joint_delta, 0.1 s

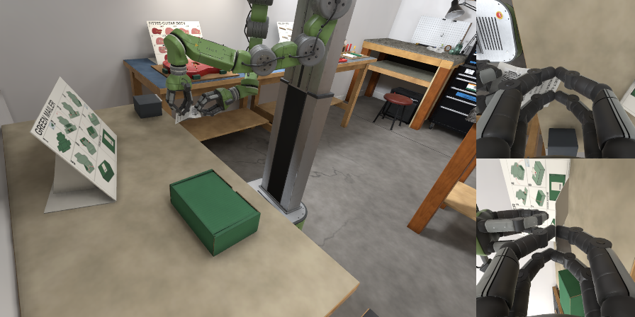R joints -53 -23 5 107 92 63 61, 458 -20 153, 96 0 -27, -27 0 -96, 0, tips 19 -4 145, 18 5 145, -18 -1 143, -18 -8 148. L joints -25 14 47 42 47 -130 -108, 545 -20 158, 0 0 -100, 100 0 0, 0, tips 19 6 146, 18 -7 146, -18 -7 146, -18 6 146. Torso joints 800. Base. Camera 901 920 611, -48 -68 -56, -85 52 9

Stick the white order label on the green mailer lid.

R499499500501499501500500t500528481i499460468m500465470r500546461 L499498501501500499501500t500498499i500504498m500505498r500497499 B523559511
